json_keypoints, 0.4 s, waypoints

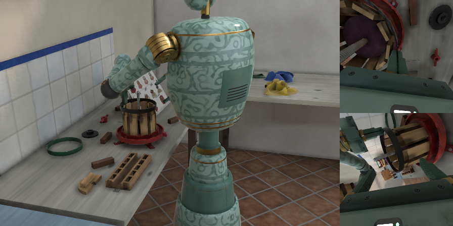R 366 5 227, 0 91 -42, -2 -42 -91, 110. L 455 185 197, -1 2 -100, 97 26 -1, 2. Base. Camera -1166 1125 821, 74 -57 -35, -61 -79 -2
{"right": {"points": [365.8, -103.6, 277.6, 367.2, 32.6, 286.3, 365.1, -21.9, 168.3]}, "left": {"points": [456.6, 182.6, 316.8, 465.8, 187.6, 196.8, 444.5, 182.0, 196.9]}, "base": [0.0, 0.0, 0.000]}

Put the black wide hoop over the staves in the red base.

{"right": {"points": [366.6, -78.6, 262.6, 367.4, 57.6, 271.3, 365.9, 3.1, 153.3]}, "left": {"points": [455.5, 167.6, 302.5, 463.1, 178.6, 182.8, 443.7, 173.4, 182.8]}, "base": [-0.3, 0.6, 0.001]}
